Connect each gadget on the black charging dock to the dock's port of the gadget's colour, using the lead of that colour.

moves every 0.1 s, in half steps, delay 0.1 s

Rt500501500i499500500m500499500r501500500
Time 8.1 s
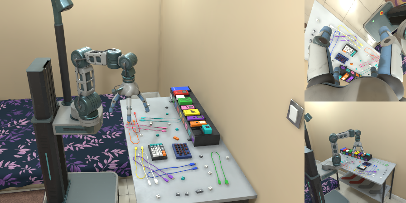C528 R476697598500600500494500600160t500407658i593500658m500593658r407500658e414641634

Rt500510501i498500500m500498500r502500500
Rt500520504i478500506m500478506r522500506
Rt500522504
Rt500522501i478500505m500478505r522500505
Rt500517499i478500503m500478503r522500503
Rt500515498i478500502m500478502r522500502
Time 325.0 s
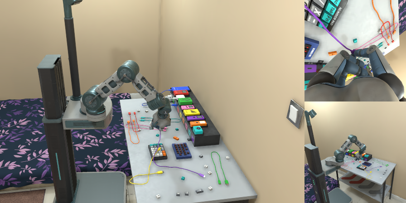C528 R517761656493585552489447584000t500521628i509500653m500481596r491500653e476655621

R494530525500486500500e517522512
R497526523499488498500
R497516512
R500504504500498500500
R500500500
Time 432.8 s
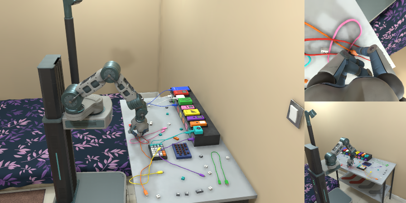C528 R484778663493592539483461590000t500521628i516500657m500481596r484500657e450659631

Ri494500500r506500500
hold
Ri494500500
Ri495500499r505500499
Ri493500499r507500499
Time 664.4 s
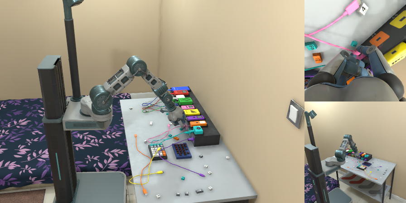C528 R556772681547587516585450516000t500521628i521500662m500481595r491500659e482660654

R502502499503500492500
R503500501501500497500
R504498500498500510500
R507494501496500520500
R505496502497502517500
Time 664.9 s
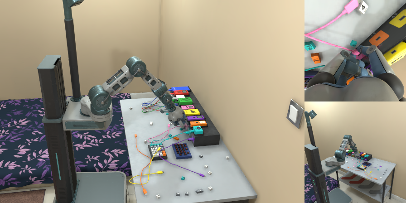C528 R556772681544588516587454517000t500521628i521500662m500481595r491500659e483660654

R503498501498502505500
R499502498500500491500
R499506498503500483500
R498504501503500488500
hold
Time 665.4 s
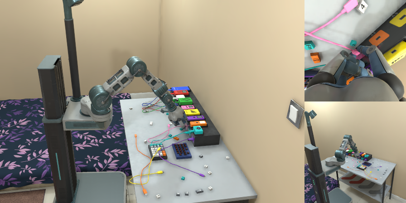C528 R556772681549586516585449516000t500521628i521500662m500481595r491500659e482660654

hold
hold
Ri484500493r504500497
Ri483500493
hold
Ri487500494r508500495
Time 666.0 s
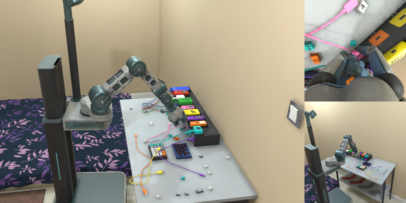C528 R556772681549586516584449516000t500521628i518500661m500481595r487500660e482660654

Ri489500495r510500494
Ri490500495r510500494
hold
hold
hold
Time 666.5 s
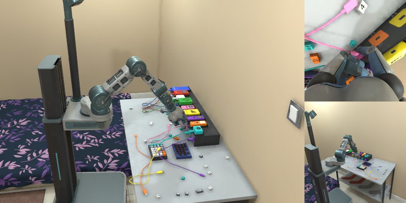C528 R556772681549586516584449516000t500521628i518500661m500481595r487500659e482660654

R501502502500506500500
R500502504499514498500
R498504505497516488500
R498504505495516478500
R500502504496510482500
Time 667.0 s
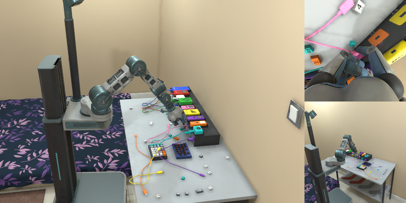C528 R556773682555583511583444509000t500521628i518500661m500481595r487500658e480661660

R503500503
hold
R504500500
hold
R504500500
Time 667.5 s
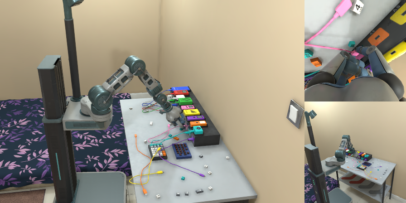C528 R556773682559580508580440507000t500521628i518500661m500481595r487500658e480661661

hold
R504502500502500495500
R504502500502500490500
R504502500500500491500
R505500502501500497500
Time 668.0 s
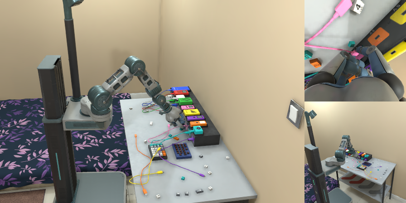C528 R556773682563577509577436507000t500521628i518500661m500481595r487500658e480662662

R507496501498500510500
R510494502497500519500
R510496502498500516500
hold
R506500499502500490500
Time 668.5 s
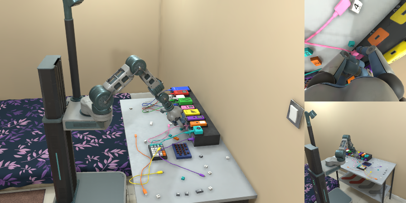C528 R557773682555583508583444508000t500521628i517500661m500481595r487500658e481661661

R504504500503500481500
R503506501502498486500
R503502501
R504500500501500497500
hold
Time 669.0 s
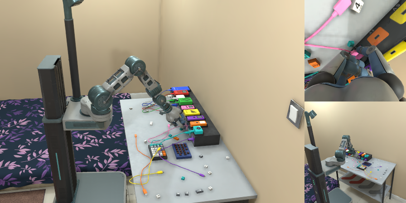C528 R557773682563577509577437507000t500521628i517500661m500481595r487500658e480662661

hold
R507498501500500509500
R508494503497500517500
hold
R507498501
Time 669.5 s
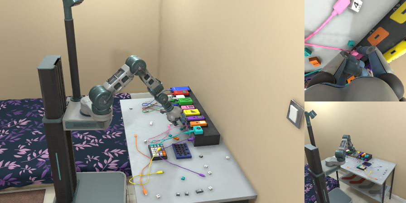C528 R557772683557582508582443508000t500521628i517500661m500481595r487500658e481661661

R506502499502500495500
R506504499503500488500
hold
R505500502
R507500501
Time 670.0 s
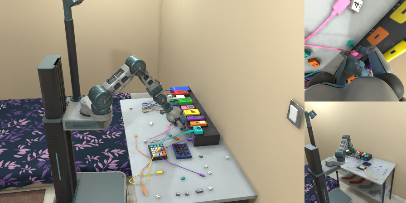C528 R557773682561579509578438507000t500521628i518500661m500481595r488500658e481662661

hold
hold
R504500500
R503500501
R503500501
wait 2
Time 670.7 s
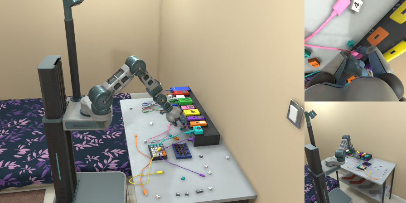C528 R557773682561579509578438507000t500521628i518500661m500481595r488500658e481662661

Ri509500500r491500500
hold
hold
Ri504500498r494500500
Ri500500498r499500500
Ri495500497r501500500
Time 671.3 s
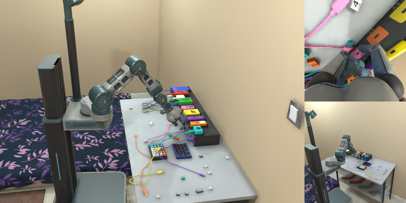C528 R557773682561579509578438507000t500521628i526500660m500481595r478500658e481662661

hold
hold
hold
R493500494497492508500
R488498488495484518500i499500500r500500499
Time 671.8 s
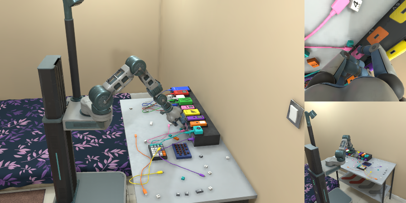C528 R557773683561579509579439508000t500521628i521500657m500481595r480500658e481661661

R484496485494478525500
R484498485493476527500
R485498487492474526500
R485500487491476524500
R489504490493482519500
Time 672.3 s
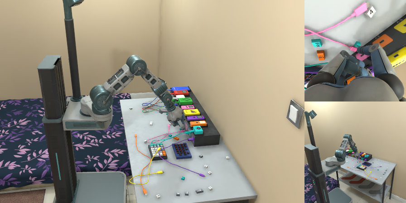C528 R553773679540591513586458529000t500521628i520500657m500481595r480500657e483658654

R493510494495488513500
R497516497
R497520497e504514500
R500522500e502520499
R500520500e505512502
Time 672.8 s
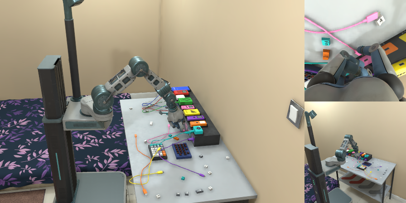C528 R551776678531594513587466536000t500521628i520500657m500481595r480500657e485660653

Re505506502
hold
R500502500i501500501r500500501
hold
Ri492500500r508500500
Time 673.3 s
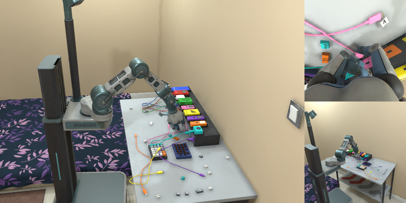C528 R551778678532594513587466536000t500521628i520500657m500481595r480500657e486662653

hold
Ri491500500r509500500
Ri491500500r509500500
Ri491500499r509500499
Ri491500499r509500499
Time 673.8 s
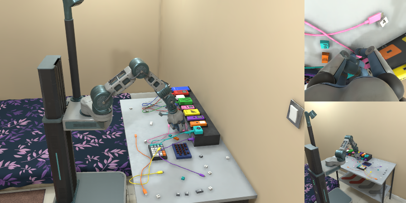C528 R551778678532594513587466536000t500521628i509500658m500481595r492500658e486662653

hold
Ri505500500r495500500
Ri508500501r492500501
hold
Ri509500501r491500501
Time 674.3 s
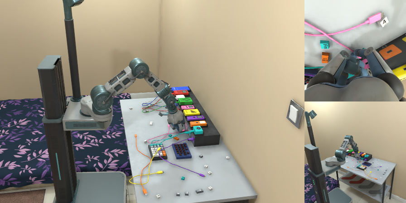C528 R551778678532594513587466536000t500521628i509500657m500481595r491500657e486662653

Ri508500501r492500501
hold
R497502499i502500502r498500502
R492498497i496500501r504500501
R484496494
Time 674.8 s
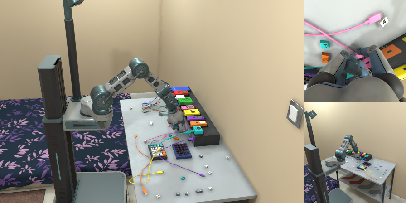C528 R550778677532594513587466536000t500521628i514500658m500481595r486500658e485662653

R475496489
R473496488i497500499r503500499
R470500487
R470502487
R475502489
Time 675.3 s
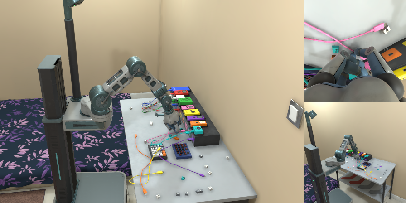C528 R543778674532594513587466536000t500521628i509500657m500481595r490500658e481659651

R481504493
R489504496
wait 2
Ri501500500r499500500
Ri509500500r491500500
hold
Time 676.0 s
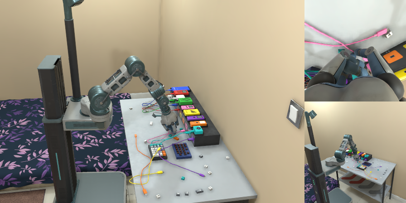C528 R541778673532594513587466536000t500521628i509500657m500481595r491500657e480658651

hold
Ri508500500r492500500
Ri508500499r492500499
Ri508500500r491500500
Ri502500500r498500500
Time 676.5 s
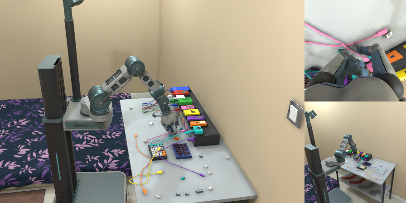C528 R540778673532594513587466536000t500521628i522500657m500481595r478500657e480659651

Ri498500501r502500501
Ri496500501r504500501
Ri496500501r505500501
Ri495500500r506500500
Ri495500500r507500500
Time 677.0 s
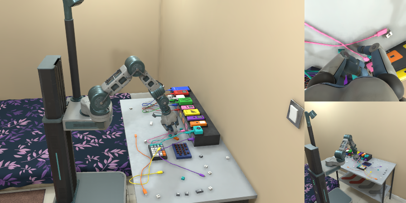C528 R541778673532594513587466536000t500521628i520500658m500481595r480500658e480658651

R500502500r505500499
R500498500i498500499r502500499
R500482500i502500499r497500499
R503464501i504500500r495500500
R505458502503500492500
